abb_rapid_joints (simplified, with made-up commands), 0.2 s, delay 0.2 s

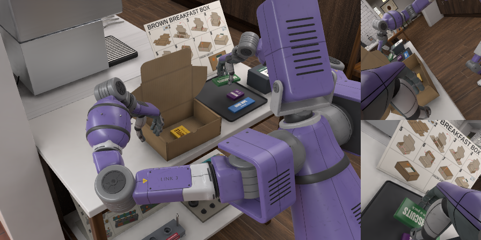R joints 108 48 -66 92 53 -79 48, 643 -244 944, 1 0 -100, 99 -14 1, 45, tips 15 18 124, 21 78 125, 4 79 125, -13 79 122. L joints 106 61 -56 98 115 -89 -51, 475 225 992, 0 0 -100, 0 100 0, 36, tips 15 -21 124, 21 -72 125, 4 -73 125, -12 -73 121. Torso joints 353. Base. Camera -370 709 1783, 65 -46 -60, -59 -81 -2
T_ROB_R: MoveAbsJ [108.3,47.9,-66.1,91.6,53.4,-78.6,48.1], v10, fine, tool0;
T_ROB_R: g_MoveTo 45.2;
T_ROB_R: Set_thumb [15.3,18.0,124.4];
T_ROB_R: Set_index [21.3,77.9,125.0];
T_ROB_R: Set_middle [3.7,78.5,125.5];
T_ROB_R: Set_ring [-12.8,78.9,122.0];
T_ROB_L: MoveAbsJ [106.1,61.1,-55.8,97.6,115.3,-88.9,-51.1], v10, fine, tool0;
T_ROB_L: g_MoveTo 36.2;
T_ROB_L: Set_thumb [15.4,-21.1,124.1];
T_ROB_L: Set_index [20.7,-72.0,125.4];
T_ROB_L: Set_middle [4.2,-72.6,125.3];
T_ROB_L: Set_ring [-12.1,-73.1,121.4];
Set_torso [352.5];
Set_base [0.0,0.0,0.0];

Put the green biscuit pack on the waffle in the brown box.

T_ROB_R: MoveAbsJ [109.3,50.9,-65.0,115.0,55.4,-91.2,62.7], v500, fine, tool0;
T_ROB_R: g_MoveTo 30.2;
T_ROB_R: Set_thumb [15.4,34.3,121.4];
T_ROB_R: Set_index [21.2,68.9,123.6];
T_ROB_R: Set_middle [3.8,74.0,124.8];
T_ROB_R: Set_ring [-12.7,77.9,121.7];
T_ROB_L: g_MoveTo 36.4;
T_ROB_L: Set_thumb [15.5,-20.8,124.1];
T_ROB_L: Set_index [20.7,-72.1,125.4];
T_ROB_L: Set_middle [4.1,-72.6,125.3];
T_ROB_L: Set_ring [-12.1,-73.0,121.3];
Set_base [0.0,-0.1,0.0];
